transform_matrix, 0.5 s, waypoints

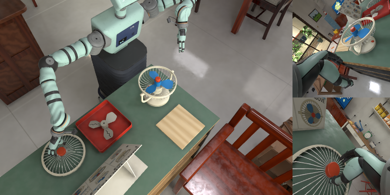R 408 -738 83, 0 1 -100, 21 -98 -1, 58, tips 12 4 105, 18 74 106, 3 75 106. L 429 158 221, 1 -1 -100, -79 62 -1, 58, tips 13 -4 105, 17 -75 106, 3 -75 105. Base. Camera 1000 -688 1230, -38 37 -85, 69 72 1
right matrix: 0.978 0.209 0.002 0.408 0.209 -0.978 0.007 -0.738 0.004 -0.006 -1.000 0.083; gripper: 0.058; thumb: 0.012 0.004 0.105; index: 0.018 0.074 0.106; middle: 0.003 0.075 0.106
left matrix: -0.616 -0.787 0.006 0.429 -0.787 0.616 -0.009 0.158 0.003 -0.010 -1.000 0.221; gripper: 0.058; thumb: 0.013 -0.004 0.105; index: 0.017 -0.075 0.106; middle: 0.003 -0.075 0.105
base: 0.000 0.000 0.000

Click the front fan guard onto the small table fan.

right matrix: 0.978 0.209 0.002 0.408 0.209 -0.978 0.006 -0.738 0.003 -0.006 -1.000 0.084
left matrix: -0.517 -0.856 -0.002 0.412 -0.856 0.517 0.002 0.232 -0.001 0.003 -1.000 0.222; index: 0.018 -0.075 0.106; middle: 0.004 -0.075 0.105
